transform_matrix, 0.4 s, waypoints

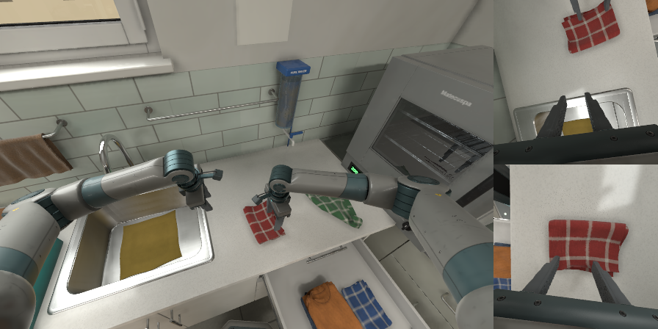R 538 -82 954, 2 0 -100, 94 34 2, 71. L 529 169 1071, 25 -9 -97, -94 -27 -21, 40. Base. Head 3 45. Camera 138 5 1668, 70 4 -71, 5 -100 0
right matrix: -0.343 0.939 0.020 0.538 0.939 0.343 0.003 -0.082 -0.004 0.020 -1.000 0.954; gripper: 0.071
left matrix: 0.242 -0.939 0.245 0.529 -0.958 -0.271 -0.091 0.169 0.151 -0.213 -0.965 1.071; gripper: 0.040
base: 0.000 0.000 0.000
head: 0.054 0.784

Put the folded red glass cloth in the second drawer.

right matrix: -0.342 0.937 0.074 0.483 0.940 0.341 0.021 -0.067 -0.006 0.077 -0.997 0.961; gripper: 0.039
